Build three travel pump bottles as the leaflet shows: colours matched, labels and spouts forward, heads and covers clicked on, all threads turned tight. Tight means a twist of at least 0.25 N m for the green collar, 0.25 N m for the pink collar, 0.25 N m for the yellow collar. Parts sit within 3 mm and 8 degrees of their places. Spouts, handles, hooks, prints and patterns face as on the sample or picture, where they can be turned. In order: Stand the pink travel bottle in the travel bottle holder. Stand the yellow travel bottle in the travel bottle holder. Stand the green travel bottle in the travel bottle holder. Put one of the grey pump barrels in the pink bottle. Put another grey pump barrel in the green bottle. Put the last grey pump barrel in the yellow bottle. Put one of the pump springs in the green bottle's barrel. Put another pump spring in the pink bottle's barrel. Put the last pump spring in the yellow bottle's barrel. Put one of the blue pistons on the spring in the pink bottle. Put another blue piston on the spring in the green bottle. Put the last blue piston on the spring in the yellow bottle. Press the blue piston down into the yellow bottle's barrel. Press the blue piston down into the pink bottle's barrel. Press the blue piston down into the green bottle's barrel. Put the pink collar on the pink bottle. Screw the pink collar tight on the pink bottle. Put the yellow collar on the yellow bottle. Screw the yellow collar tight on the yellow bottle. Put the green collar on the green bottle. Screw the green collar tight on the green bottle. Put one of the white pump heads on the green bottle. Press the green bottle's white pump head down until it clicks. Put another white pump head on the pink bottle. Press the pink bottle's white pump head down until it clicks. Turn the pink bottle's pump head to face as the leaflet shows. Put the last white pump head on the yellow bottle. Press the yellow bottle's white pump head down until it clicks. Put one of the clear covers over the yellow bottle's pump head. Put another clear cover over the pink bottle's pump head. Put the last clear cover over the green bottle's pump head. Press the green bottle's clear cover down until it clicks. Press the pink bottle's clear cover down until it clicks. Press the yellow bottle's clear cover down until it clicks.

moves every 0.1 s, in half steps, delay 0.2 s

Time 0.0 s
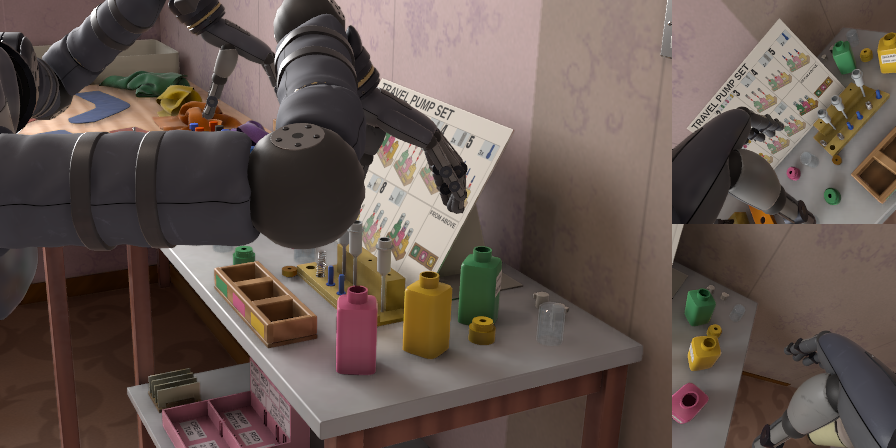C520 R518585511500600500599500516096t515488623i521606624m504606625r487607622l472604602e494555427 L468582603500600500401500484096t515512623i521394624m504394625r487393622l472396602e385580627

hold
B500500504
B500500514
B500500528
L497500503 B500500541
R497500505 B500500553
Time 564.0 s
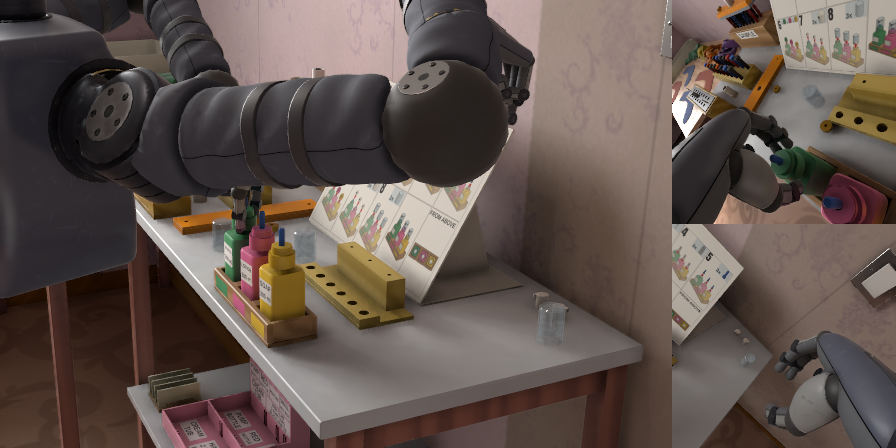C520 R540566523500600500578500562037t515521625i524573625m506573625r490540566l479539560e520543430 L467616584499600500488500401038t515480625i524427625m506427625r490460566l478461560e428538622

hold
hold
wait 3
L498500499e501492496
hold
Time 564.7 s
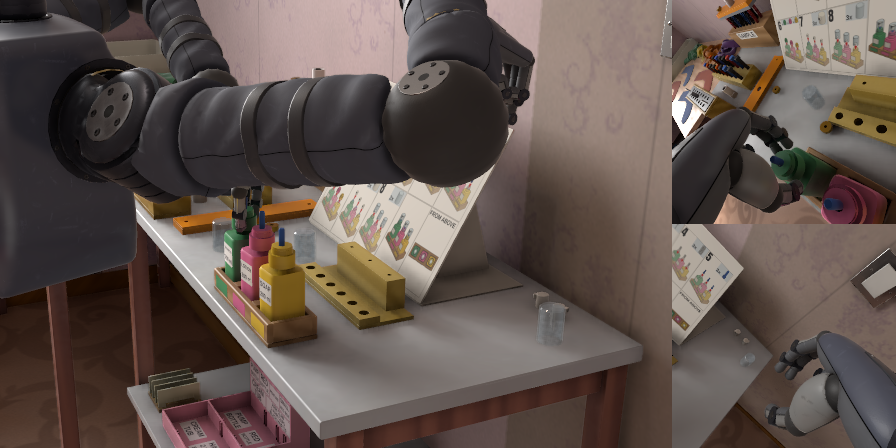C520 R540566523500600500578500562037t515521625i524573625m506573625r490540566l479539560e520543430 L467616584500600500488500401038t515480625i524427625m506427625r490460566l478461560e427538623

hold
hold
hold
hold
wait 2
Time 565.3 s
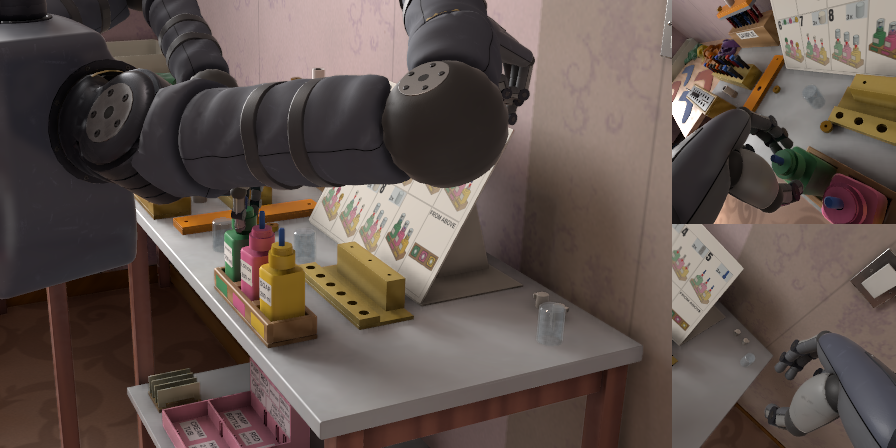C520 R540566523500600500578500562037t515521625i524573625m506573625r490540566l479539560e520543430 L467616584500600500488500401038t515480625i524427625m506427625r490460566l478461560e428537622

hold
hold
hold
L500500500
hold
L502500501
hold
L500500500
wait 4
L498500500
L498500499
hold
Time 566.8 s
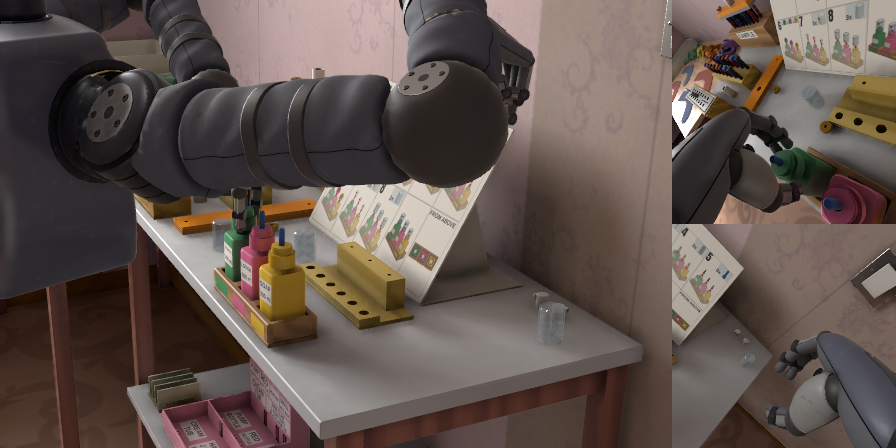C520 R540566523500600500578500562037t515521625i524573625m506573625r490540566l479539560e520543430 L467616584500600500488500401038t515480625i524427625m506427625r490460566l478461560e428537622

hold
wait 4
L500500502500498502500
hold
hold
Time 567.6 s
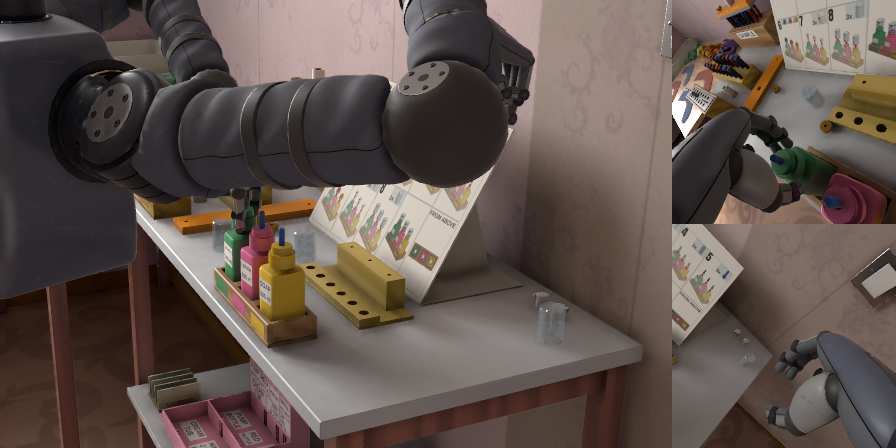C520 R540566523500600500578500562037t515521625i524573625m506573625r490540566l479539560e520543430 L467616584500600500489500401038t515480625i524427625m506427625r490460566l478461560e428537622

hold
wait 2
L498500499500502498500
hold
hold
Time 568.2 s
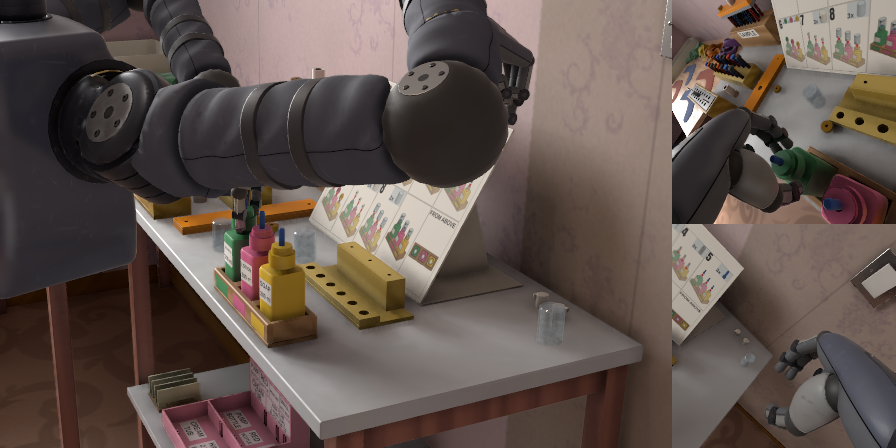C520 R540566523500600500578500562037t515521625i524573625m506573625r490540566l479539560e521543430 L467616584499600500489500401038t515480625i524427625m506427625r490460566l478461560e428537622

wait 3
L500498500
L502498501502500500500
hold
L500500500
hold
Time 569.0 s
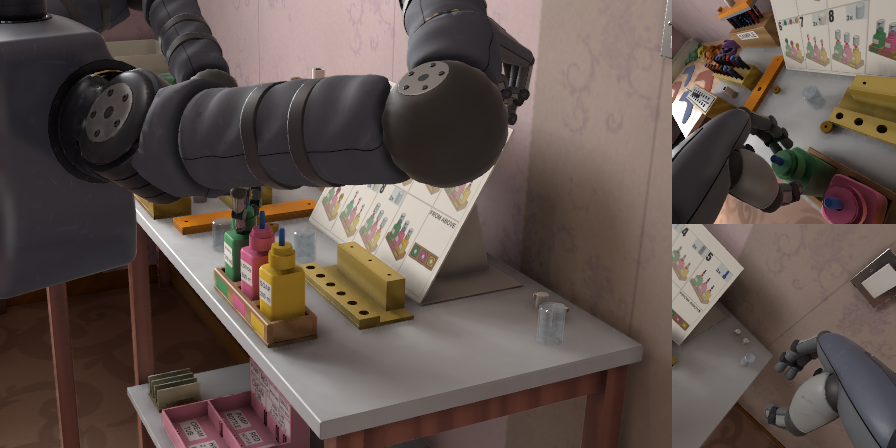C520 R540566523500600500578500562037t515521625i524573625m506573625r490540566l479539560e521543430 L467616584500600501488501401038t515480625i524427625m506427625r490460566l478461560e428537622

hold
hold
hold
L498500500498500500500
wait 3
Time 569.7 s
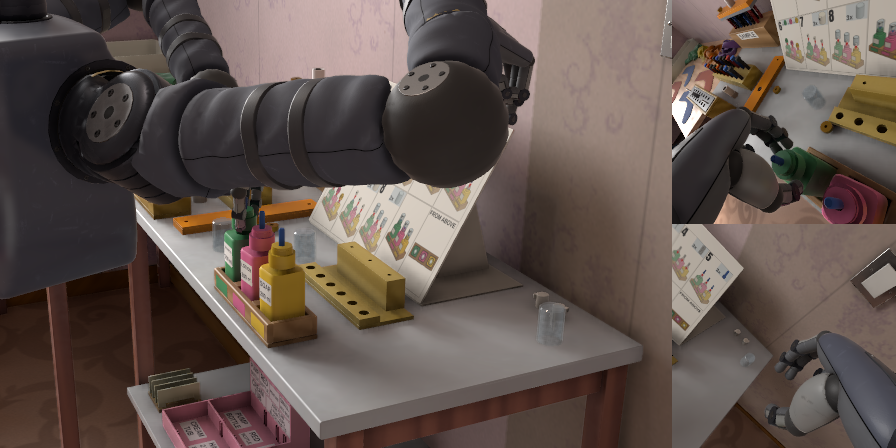C520 R541566523500600500578500562037t515521625i524573625m506573625r490540566l479539560e521543430 L467616584500600500488500401038t515480625i524427625m506427625r490460566l478461560e428537622

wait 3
L500502498
hold
L500500500
hold
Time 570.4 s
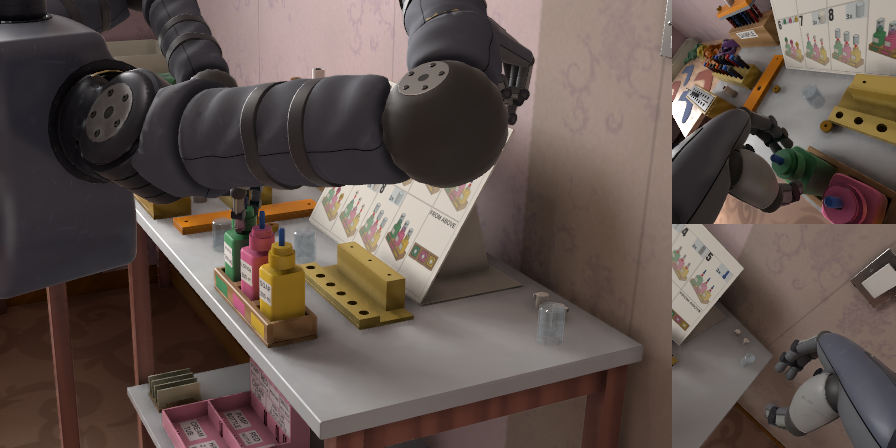C520 R540566523500600500578500562037t515521625i524573625m506573625r490540566l479539560e520543430 L467616584500600500488500401038t515480625i524427625m506427625r490460566l478461560e428537622

hold
hold
hold
hold
L500498502
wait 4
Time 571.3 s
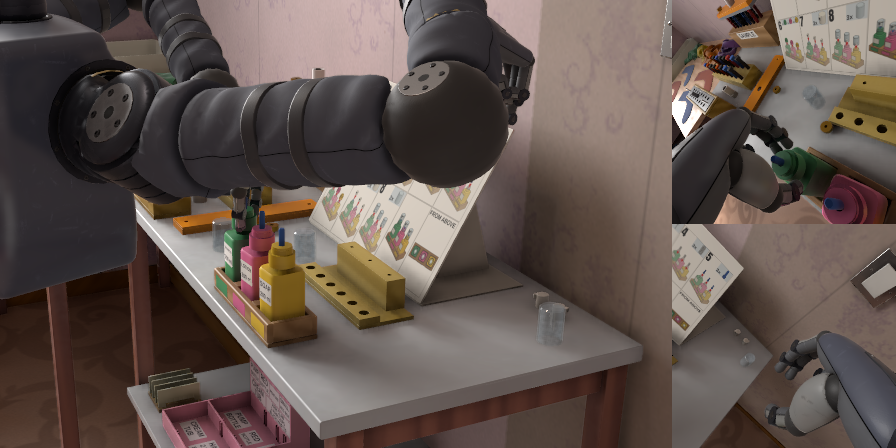C520 R540566523500600500578500562037t515521625i524573625m506573625r490540566l479539560e521543430 L467616584500600500488500401038t515480625i524427625m506427625r490460566l478461560e427537622

hold
L500502498
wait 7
L500498500
hold
hold
hold
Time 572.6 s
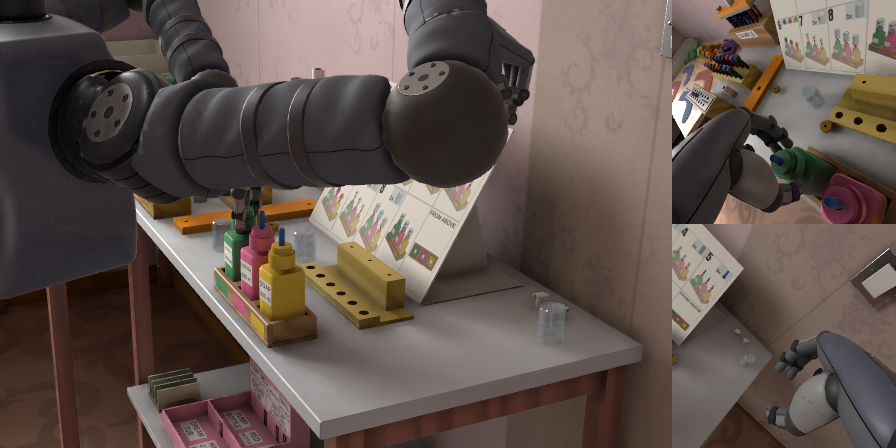C520 R540566523500600500578500562037t515521625i524573625m506573625r490540566l479539560e521543430 L467616584500600500488500401038t515480625i524427625m506427625r490460566l478461560e428537622

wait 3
L500502502
L500502502502498500500
L498500500
L498500499500500500500
L500500500
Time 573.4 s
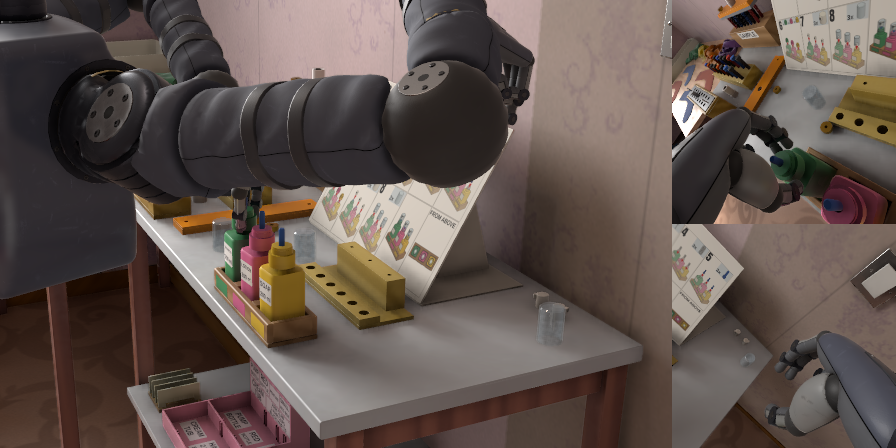C520 R540566523500600500578500562037t515521625i524573625m506573625r490540566l479539560e520543430 L467616584500600501489501401038t515480625i524427625m506427625r490460566l478461560e428538622

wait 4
L500498500
hold
L500498500498502500500
hold
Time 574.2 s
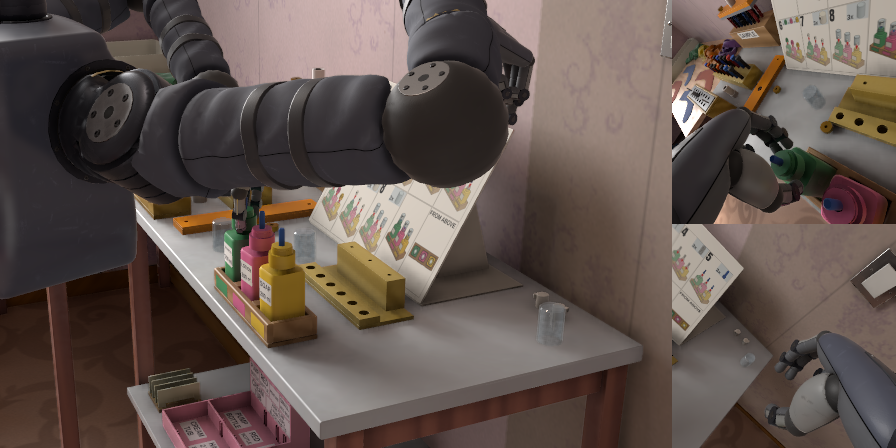C520 R540566523500600500578500562037t515521625i524573625m506573625r490540566l479539560e521543430 L467616584500600500489500401038t515480625i524427625m506427625r490460566l478461560e428538622

L500500500500500500500
hold
hold
hold
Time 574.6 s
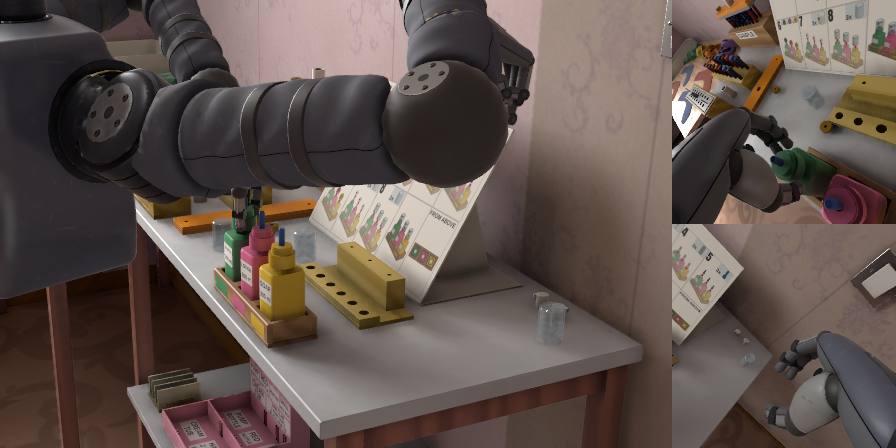C520 R540566523500600500578500562037t515521625i524573625m506573625r490540566l479539560e521543430 L467616584500600500488500401038t515480625i524427625m506427625r490460566l478461560e427537622

hold
L498500499
hold
hold
hold
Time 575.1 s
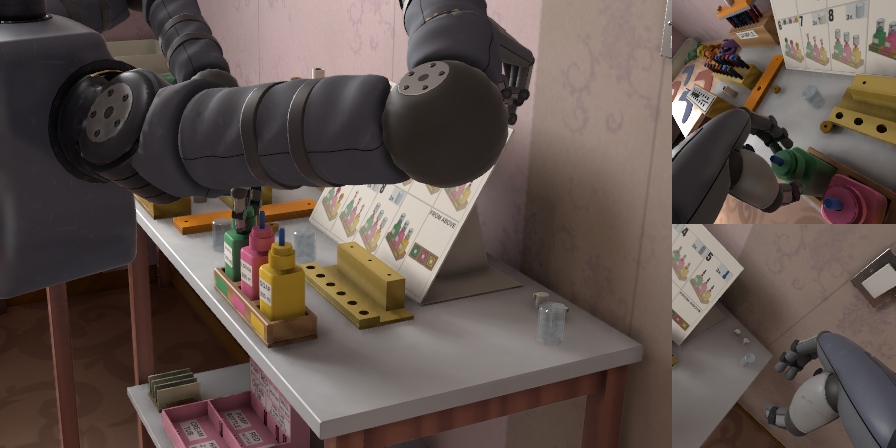C520 R540566523500600500578500562037t515521625i524573625m506573625r490540566l479539560e520543430 L467616584500600500488500401038t515480625i524427625m506427625r490460566l478461560e428537622

hold
hold
L500500500502500500500
hold
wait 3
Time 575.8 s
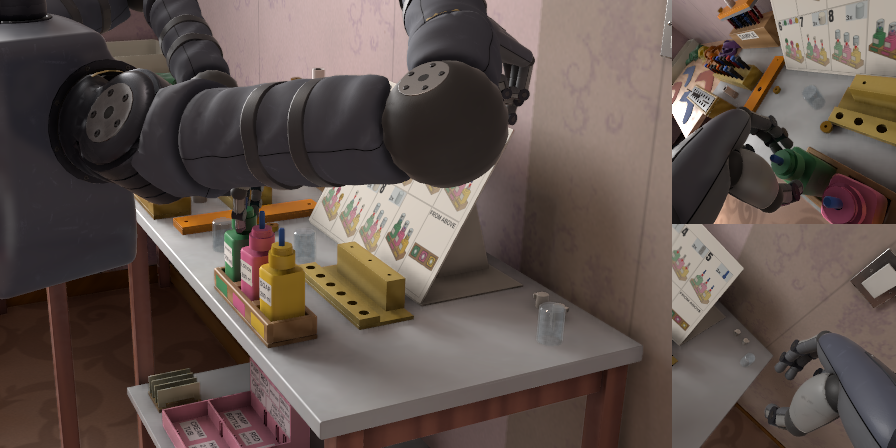C520 R540566523500600500578500562037t515521625i524573625m506573625r490540566l479539560e521543430 L467616584500600501488501401038t515480625i524427625m506427625r490460566l478461560e428537622

hold
L499500502498500500500
hold
hold
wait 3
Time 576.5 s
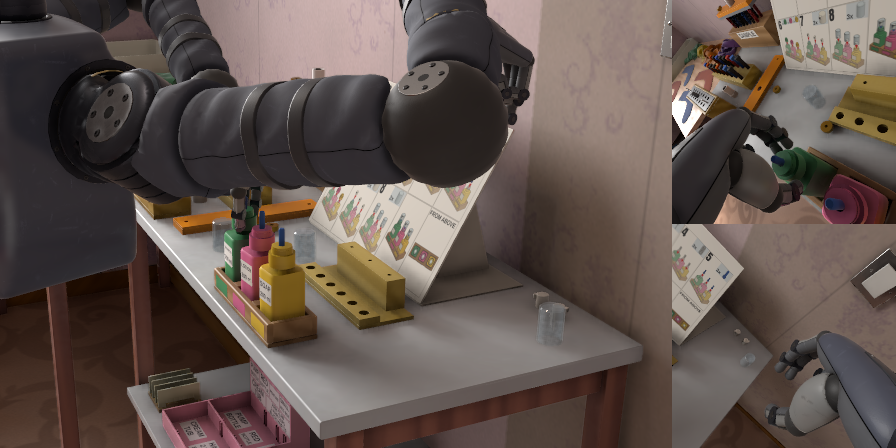C520 R540566523500600500578500562037t515521625i524573625m506573625r490540566l479539560e520543430 L467616584500600500488500401038t515480625i524427625m506427625r490460566l478461560e427538622

hold
L500500498
L501500498
hold
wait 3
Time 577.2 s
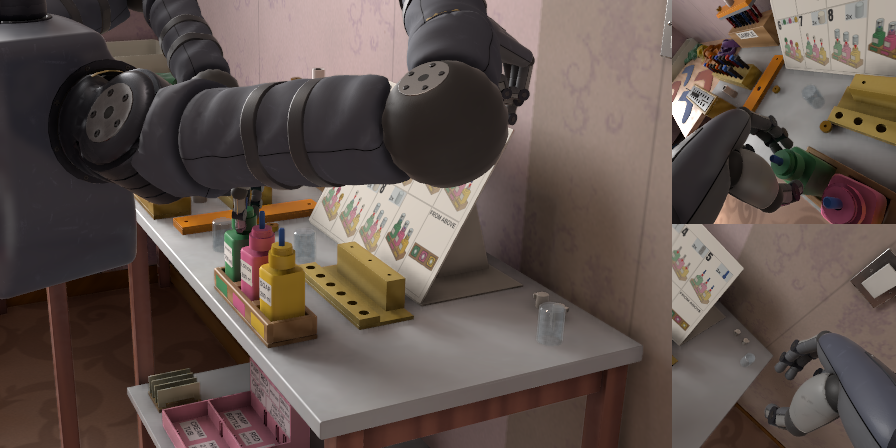C520 R540566523500600500578500562037t515521625i524573625m506573625r490540566l479539560e521543430 L467616584500600500488500401038t515480625i524427625m506427625r490460566l478461560e428538622

hold
L498500500
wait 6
L500500500501500498500
hold
hold
hold
hold
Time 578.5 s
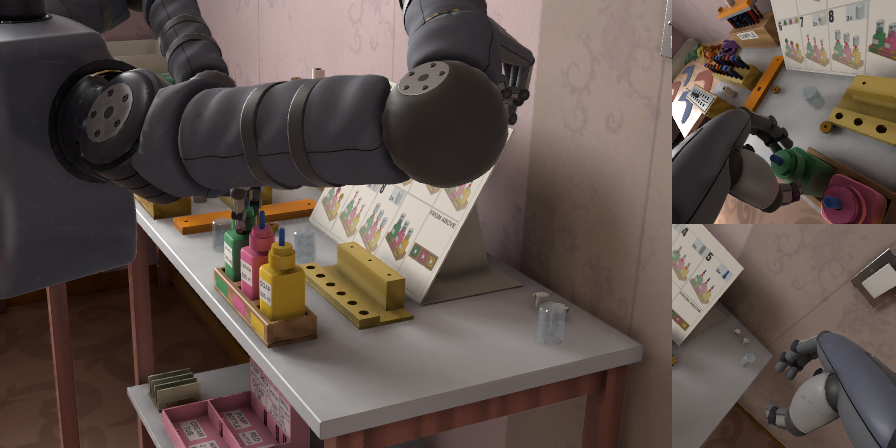C520 R540566523500600500578500562037t515521625i524573625m506573625r490540566l479539560e521543430 L467616584501600500488501401038t515480625i524427625m506427625r490460566l478461560e428538622

L500498502499498502500
hold
hold
hold
hold
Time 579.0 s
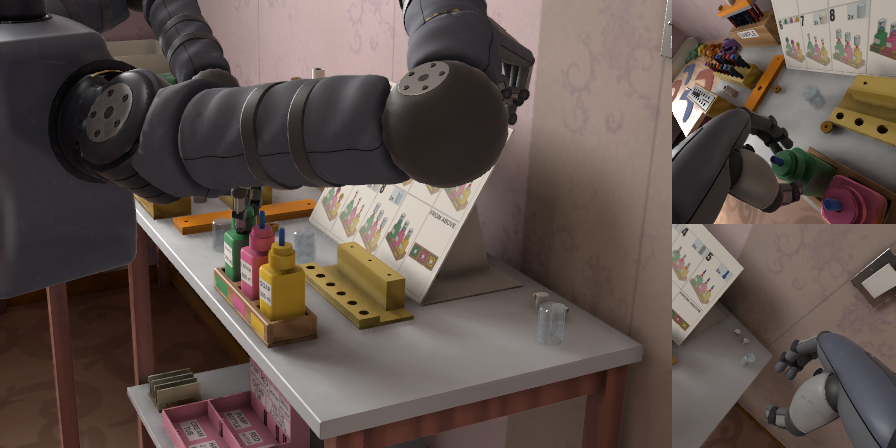C520 R540566523500600500578500562037t515521625i524573625m506573625r490540566l479539560e521543430 L467616584500600500489500401038t515480625i524427625m506427625r490460566l478461560e428538622

hold
L498500499500502500500
hold
hold
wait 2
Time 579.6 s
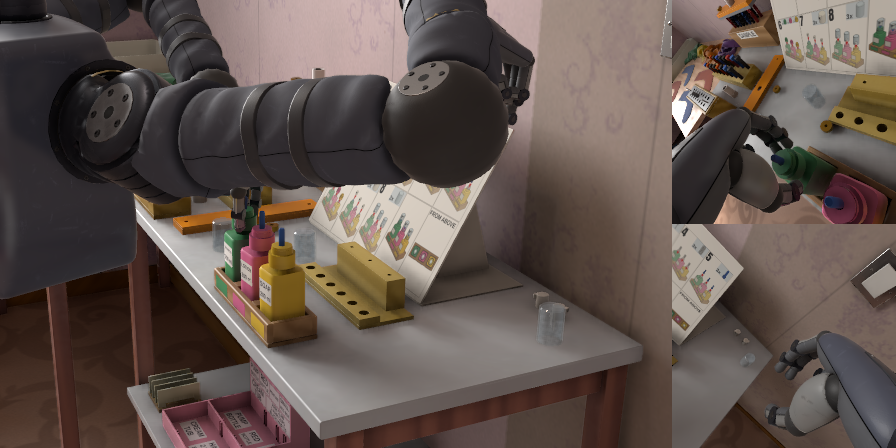C520 R540566523500600500578500562037t515521625i524573625m506573625r490540566l479539560e521543430 L467616584500600500488500401038t515480625i524427625m506427625r490460566l478461560e427538622

hold
hold
L500502500
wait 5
L500498500
hold
hold
hold
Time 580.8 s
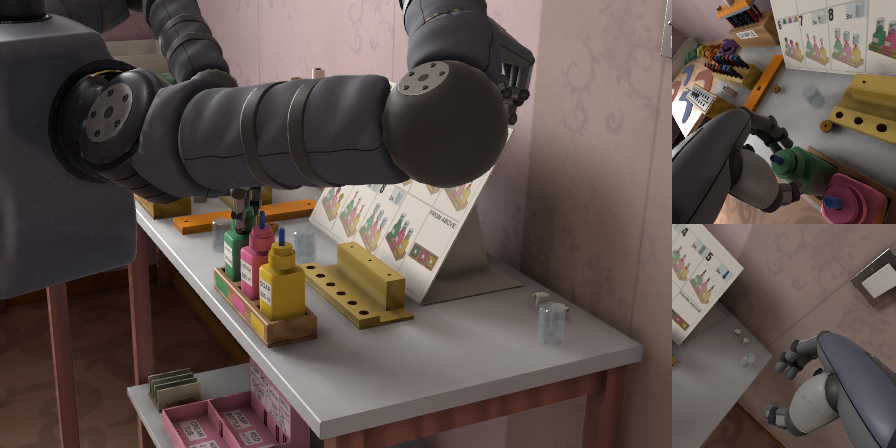C520 R540566523500600500578500562037t515521625i524573625m506573625r490540566l479539560e521543430 L467616584500600500488500401038t515480625i524427625m506427625r490460566l478461560e428538622

hold
hold
L500500502501500498500
hold
L500500500
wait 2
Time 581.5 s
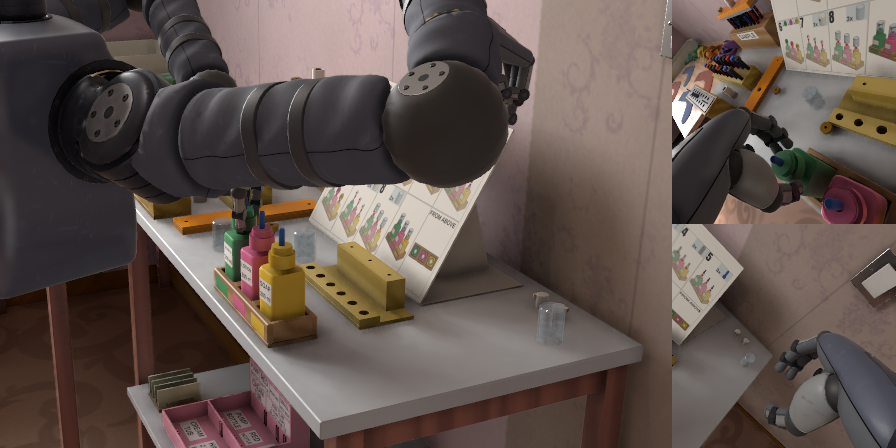C520 R540566523500600500578500562037t515521625i524573625m506573625r490540566l479539560e521543430 L467616584501600501488501401038t515480625i524427625m506427625r490460566l478461560e428538622

hold
hold
L500500500499500502500
L498500499
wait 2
L500500500
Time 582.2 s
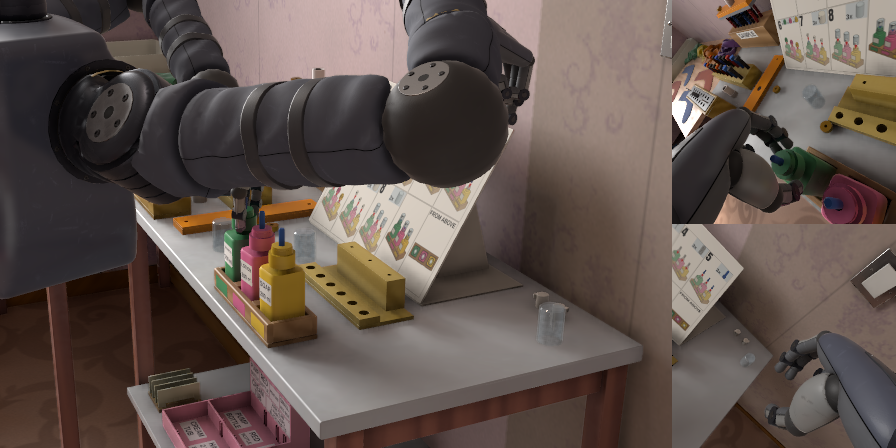C520 R540566523500600500578500562037t515521625i524573625m506573625r490540566l479539560e520543430 L467616584500600500488500401038t515480625i524427625m506427625r490460566l478461560e428538622

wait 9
L500500502
hold
hold
hold
hold
L500498500
hold
hold
L500500498
hold
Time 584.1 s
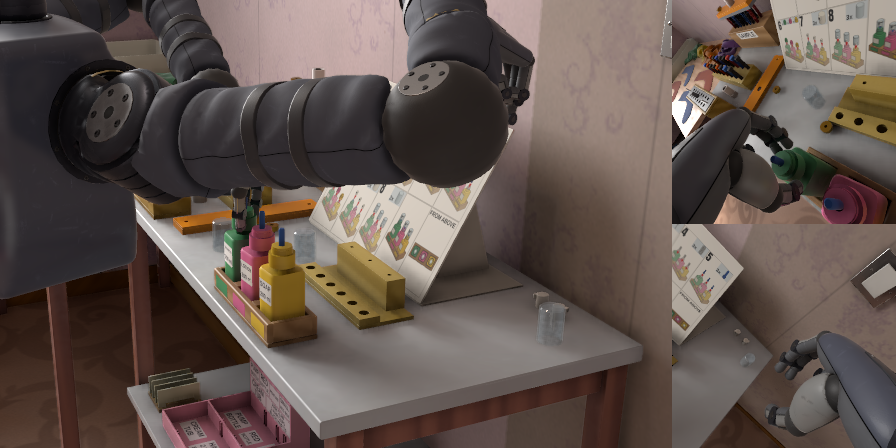C520 R540566523500600500578500562037t515521625i524573625m506573625r490540566l479539560e520543430 L467616584500600500488500401038t515480625i524427625m506427625r490460566l478461560e427538622

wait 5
L499502502501500498500
hold
L500500500500500500500
hold
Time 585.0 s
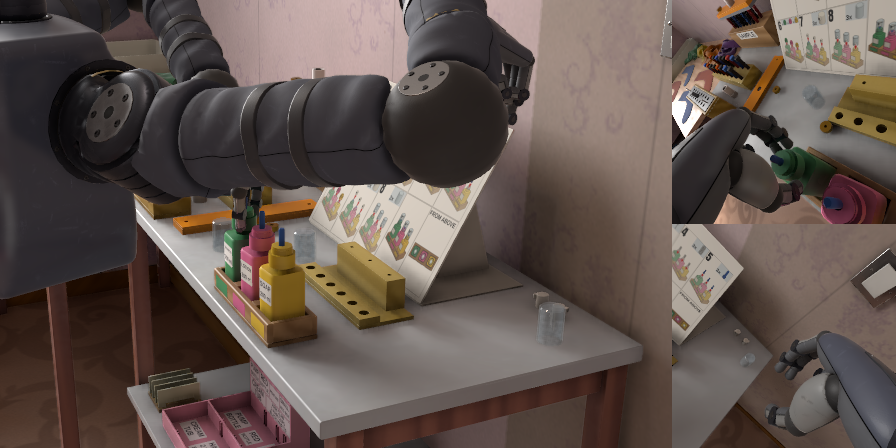C520 R540566523500600500578500562037t515521625i524573625m506573625r490540566l479539560e521543430 L467616584500600500488500401038t515480625i524427625m506427625r490460566l478461560e428538622

hold
hold
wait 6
L498498499499498502500
hold
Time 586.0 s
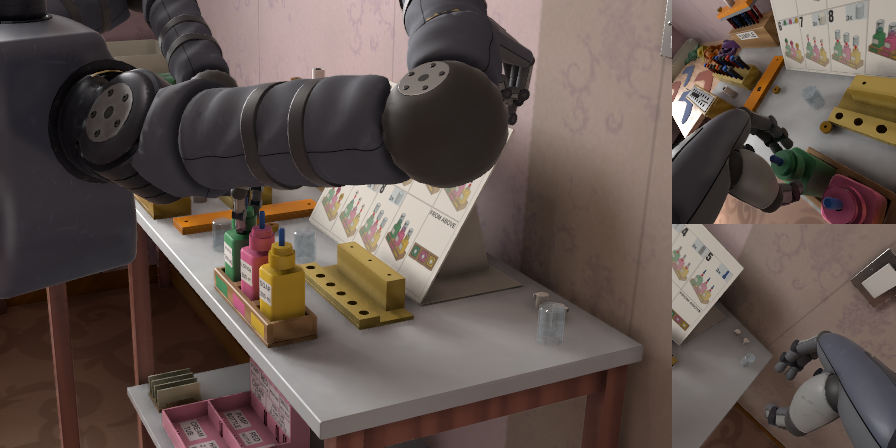C520 R540566523500600500578500562037t515521625i524573625m506573625r490540566l479539560e520543430 L467616584500600500488500401038t515480625i524427625m506427625r490460566l478461560e428538622

hold
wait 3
L500502502500502500500
hold
hold
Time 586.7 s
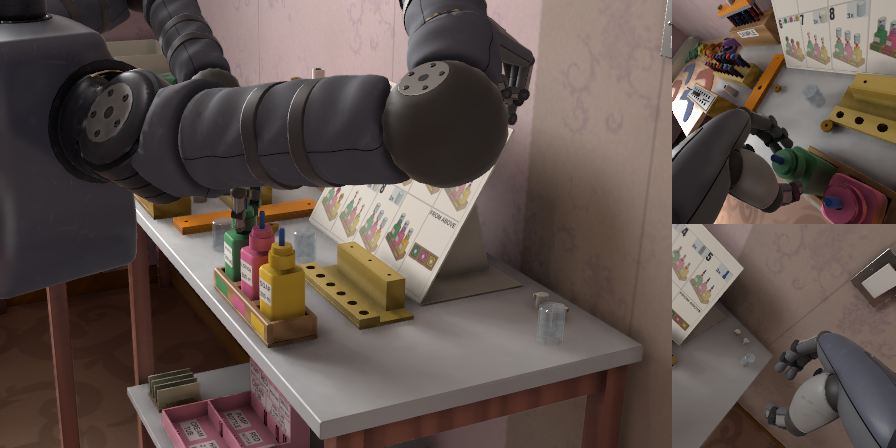C520 R540566523500600500578500562037t515521625i524573625m506573625r490540566l479539560e521543430 L467616584499600500489500401038t515480625i524427625m506427625r490460566l478461560e428538622

L500500500501500498500
hold
hold
hold
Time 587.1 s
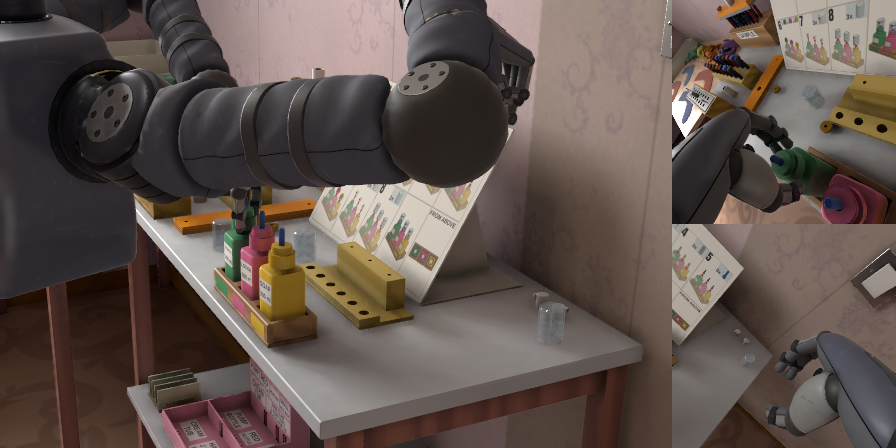C520 R540566523500600500578500562037t515521625i524573625m506573625r490540566l479539560e521543430 L467616584500600500488500401038t515480625i524427625m506427625r490460566l478461560e428538622

hold
hold
L500498500
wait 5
L498500499499500502500
hold
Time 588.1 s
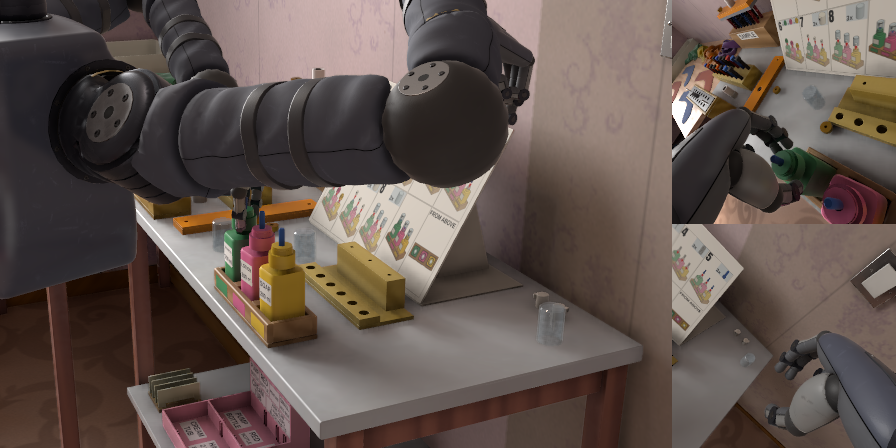C520 R540566523500600500578500562037t515521625i524573625m506573625r490540566l479539560e520543430 L467616584500600500488500401038t515480625i524427625m506427625r490460566l478461560e428538622

L500500500
hold
hold
hold
hold
